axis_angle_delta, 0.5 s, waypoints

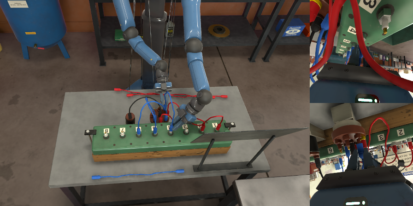R 583 186 963, 82 26 -51, -26 96 7, 17. L 746 252 1001, 37 -53 -76, 82 57 0, 18. Base. Camera 1413 214 2038, -61 -6 -79, -17 98 5

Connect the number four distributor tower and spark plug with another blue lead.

right position: 0.2 -0.4 -3.4; rotation: -0.02 0.99 0.10 0.2; gripper: 0.0
left position: 0.0 0.3 -2.9; rotation: 0.45 -0.88 0.18 0.4; gripper: 0.0
base: 0.0 0.0 0.0
